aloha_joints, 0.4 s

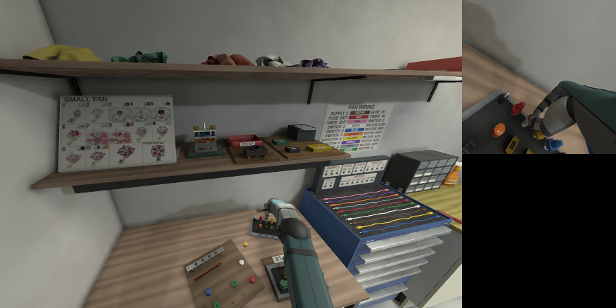R joints 9 72 49 20 0, 826 -106 71, 2 0 -100, 99 -16 2, 2, tips 15 35 124, 16 57 126, 7 45 63. Torso joints 703. Base. Camera 33 169 872, 92 -4 -39, -4 -100 0
[0.157, 1.265, 0.863, 0.352, 0.002, 0.02, 0.015, 0.035, 0.124, 0.016, 0.057, 0.126, 0.007, 0.045, 0.063, 0.703, 0.000, 0.000, 0.000]

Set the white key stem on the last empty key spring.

[0.158, 1.289, 0.849, 0.341, 0.002, 0.00, 0.016, 0.042, 0.122, 0.017, 0.050, 0.123, 0.007, 0.045, 0.063, 0.704, 0.000, 0.000, 0.000]
